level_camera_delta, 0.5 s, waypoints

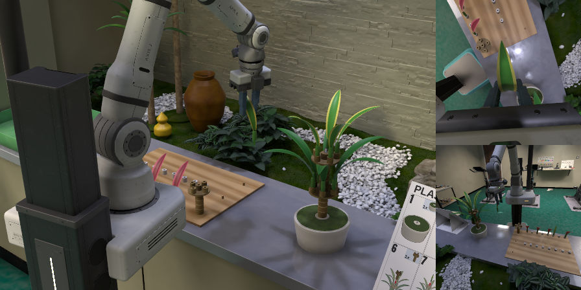R 75 634 1655, -5 100 7, 85 1 53, 29. Base. Camera 999, -1 41 91, 100 2 0

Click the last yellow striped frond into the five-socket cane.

R613475413502470501471
